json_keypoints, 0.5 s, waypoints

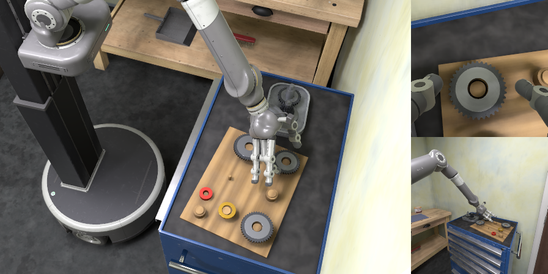R 809 -158 69, 59 -27 -76, -40 -92 2, 92, tips 0 -59 176, 30 125 157, 0 56 178, -30 121 160. Base. Camera 739 -867 1210, -13 52 -84, 97 25 0
{"arm": {"points": [738.8, -125.3, 160.2, 831.8, -106.9, 67.8, 787.1, -209.3, 69.9], "thumb": [0.0, -58.7, 175.7], "index": [30.3, 124.6, 156.9], "middle": [0.0, 56.4, 178.1], "ring": [-30.3, 121.2, 160.1]}, "base": [0.0, 0.0, 0.000]}

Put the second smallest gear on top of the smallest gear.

{"arm": {"points": [738.7, -122.9, 135.7, 831.2, -105.3, 42.5, 785.4, -207.7, 45.2], "thumb": [0.0, -58.5, 175.7], "index": [30.3, 124.1, 157.5], "middle": [0.0, 56.7, 178.1], "ring": [-30.3, 125.5, 155.9]}, "base": [-0.1, 0.0, 0.000]}
